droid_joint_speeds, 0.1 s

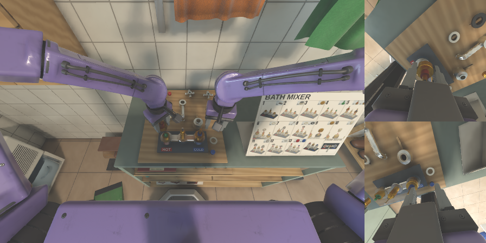R joints 142 31 41 123 -38 -68 91, 400 -129 161, 0 1 -100, -16 -99 -1, 48. L joints 141 16 39 117 -33 -57 120, 416 86 136, 1 0 -100, 68 -73 1, 42. Torso joints 686. Base. Head 0 57. Camera 120 -1 628, 54 0 -84, 0 -100 0

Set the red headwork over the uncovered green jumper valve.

[-0.36, 0.25, 0.08, 0.05, -0.44, -0.07, -1.14, 0.49, -0.05, -0.04, 0.03, -0.02, -0.01, 0.01, 0.08, 0.71, 0.002, 0.000, 0.000, 0.00, 0.00, 0.00]
